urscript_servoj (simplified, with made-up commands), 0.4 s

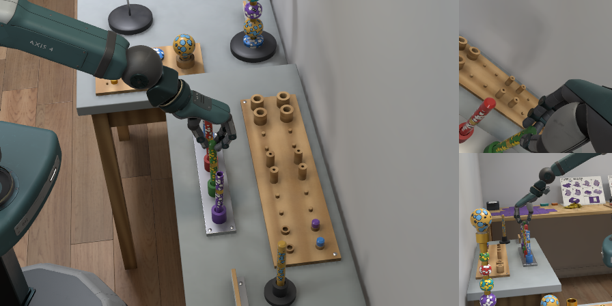R joints -16 -3 120 25 0, 504 143 147, 0 0 -100, 96 28 0, 7, tips 15 35 124, 24 56 125, 7 58 125. Torso joints 491. Base. Camera 835 -831 1210, -20 65 -73, 96 27 -2
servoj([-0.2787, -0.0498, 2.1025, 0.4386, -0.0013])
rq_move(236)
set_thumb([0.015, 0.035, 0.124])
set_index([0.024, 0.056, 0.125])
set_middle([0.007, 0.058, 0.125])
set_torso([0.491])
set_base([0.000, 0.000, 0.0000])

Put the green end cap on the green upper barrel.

rq_move(239)
set_thumb([0.015, 0.034, 0.124])
set_index([0.024, 0.057, 0.125])
set_middle([0.007, 0.059, 0.125])
set_base([0.000, 0.000, -0.0001])
